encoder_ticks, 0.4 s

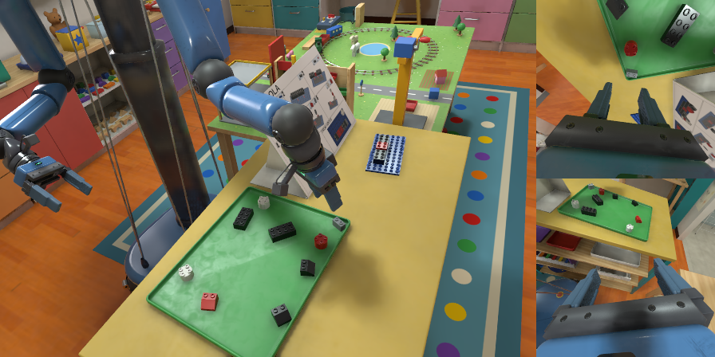R joints -1 -15 108 55 -72 81, 418 -38 159, 33 78 -53, 92 -15 35, 94. L joints 38 24 76 -17 -96 85, 446 582 146, -13 27 -95, -82 -56 -5, 47. Torso joints 754. Base. Camera 1035 551 709, -76 -12 -64, -6 99 -12
2039,1882,3272,2671,1231,2972,94,2476,2319,2912,1851,959,3013,47,754,0,0,2048

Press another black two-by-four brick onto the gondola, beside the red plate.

2039,1882,3272,2671,1231,2972,94,2393,2213,2977,1862,975,3010,47,754,0,0,2048
